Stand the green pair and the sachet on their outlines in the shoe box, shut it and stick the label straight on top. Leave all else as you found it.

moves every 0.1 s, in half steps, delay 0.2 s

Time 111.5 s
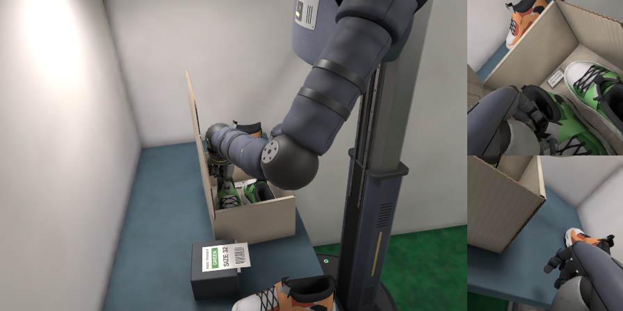C531 R531666517486599502402486516037t515511624i515583625m506544574r490540566l479539559e591563559 L484653452495598483508484402006t515468624i516440625m507455563r490457556l478458551e519579368

Lt500504500i500497500
Lt500508500i499491500m500502503r500502504l501502502
Lt500508500m500501504r500501503l500501503
Lt500504500m500501507r500502507l501502506
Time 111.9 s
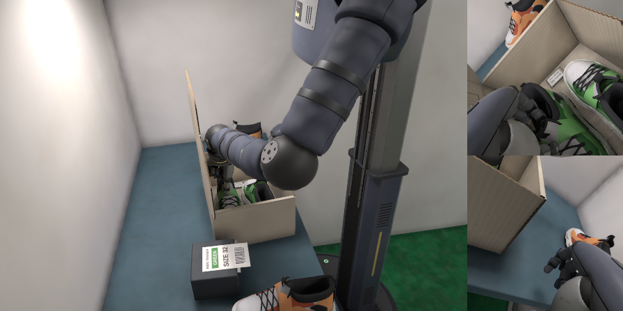C531 R530666517486599502402486516037t515511624i515583625m506544574r490540566l479539559e591563559 L484654452495598483508484402014t515474624i515435625m507455564r490457557l478459552e519579368

Lm500501507r500501504
Lt500499500m500500506l500500503
L500498500m500501503r500500502l500500502
L500496500m499500502l500500502
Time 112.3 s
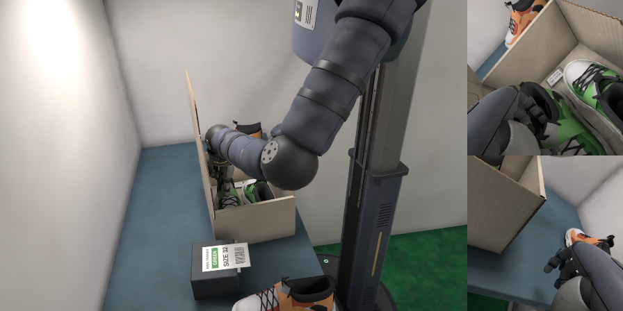C531 R530666517486599502402486516037t515511624i515583625m506544574r490540566l479539559e591563559 L484654452495598483508484402020t515478624i515429625m507457572r490459562l479461557e519579368

L500494500r500500502
L500494500m500499501r500500502
L500496500
L500496500r500501501
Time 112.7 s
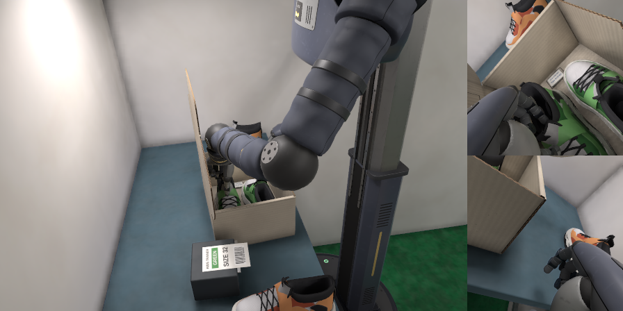C531 R530666517486599502402486516037t515511624i515583625m506544574r490540566l479539559e591563559 L484653452495598483508484402019t515477624i515429625m506457573r490459564l478461559e519579368

hold
hold
hold
L501488498
L504470498
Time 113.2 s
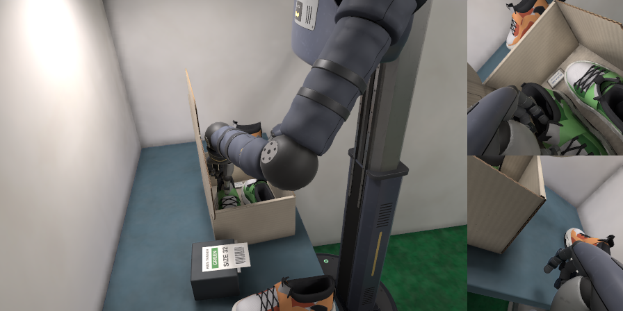C531 R530666517486599502402486516037t515511624i515583625m506544574r490540566l479539559e591563559 L484653452495598483508484402019t515477624i515429625m507456574r490460566l478461559e519579368

L508444496503498500500
L513422490503494500500
L523422477506490499500
L535438461508484499500
